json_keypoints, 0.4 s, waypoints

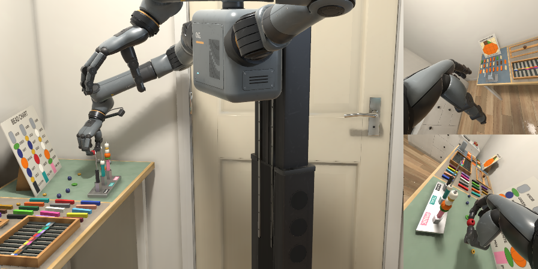R 376 -563 97, 3 4 -100, 76 65 5, 5, tips 17 30 107, 25 59 109, 6 44 65, -13 41 58. L 464 274 471, 6 -1 -100, -100 0 -6, 96, tips 17 13 122, 29 -106 123, 6 -107 125, -18 -107 121. Base. Camera 722 1417 639, -36 -90 -23, -93 38 -2
{"right": {"points": [372.4, -567.8, 216.9, 366.8, -571.1, 96.4, 385.9, -554.7, 97.7], "thumb": [17.3, 30.0, 106.8], "index": [25.1, 59.3, 108.5], "middle": [5.6, 44.1, 65.3], "ring": [-13.4, 41.2, 58.0]}, "left": {"points": [456.9, 275.4, 590.9, 406.1, 273.9, 467.7, 521.9, 273.7, 474.6], "thumb": [16.9, 12.6, 122.0], "index": [29.1, -106.0, 123.5], "middle": [5.6, -106.9, 124.6], "ring": [-18.0, -107.0, 121.0]}, "base": [0.0, 0.0, 0.000]}

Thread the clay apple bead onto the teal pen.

{"right": {"points": [373.2, -513.1, 280.1, 369.7, -513.7, 159.7, 386.6, -503.0, 160.8], "thumb": [18.2, 32.8, 105.7], "index": [25.1, 55.9, 107.0], "middle": [5.6, 44.1, 65.2], "ring": [-13.2, 41.3, 57.9]}, "left": {"points": [456.9, 275.1, 590.6, 406.3, 274.3, 467.3, 522.0, 274.1, 474.3]}, "base": [0.1, -0.1, -0.001]}
